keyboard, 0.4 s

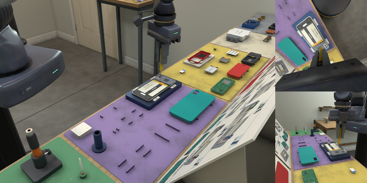R 78 345 717, 0 100 -1, -55 0 83, 11. Base. Camera 449, -1 55 83, 100 1 0

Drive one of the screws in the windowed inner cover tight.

> a2 w2 q45 x11
